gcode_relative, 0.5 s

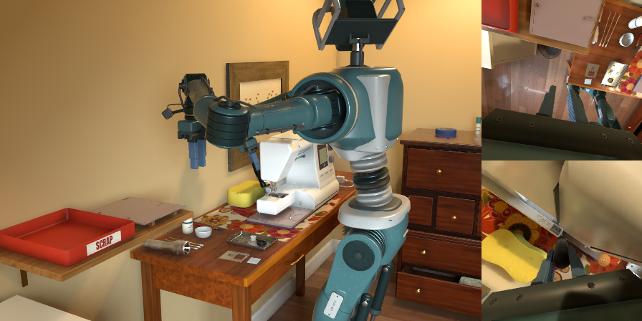R 512 -294 944, -30 -16 -94, -72 68 11, 25. L 357 329 1098, 0 0 -100, -1 -100 0, 23. Base. Camera -393 1389 1382, 49 -85 -21, -87 -50 -2

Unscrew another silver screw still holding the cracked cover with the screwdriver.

T1 G91 G1 X1.0 Y0.0 Z0.0 A18.9 B0.4 C56.5 S0.3
